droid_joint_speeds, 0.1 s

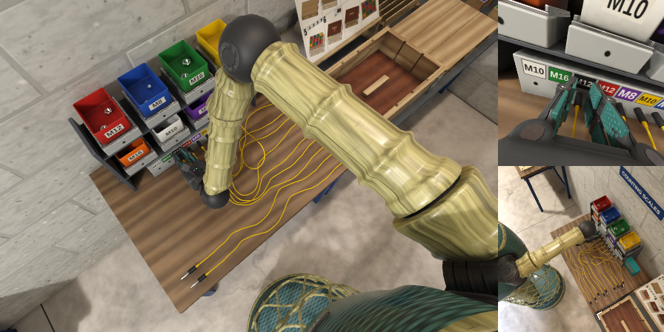R joints 96 5 20 103 11 78 -20, 796 -107 58, 93 -10 -35, -11 -99 -1, 25. Torso joints 770. Camera 306 33 984, 29 -28 -92, -72 -70 -2

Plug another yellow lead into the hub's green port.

[0.03, 0.01, 0.00, 0.07, 0.00, 0.04, 0.01, 0.78, 0.000]
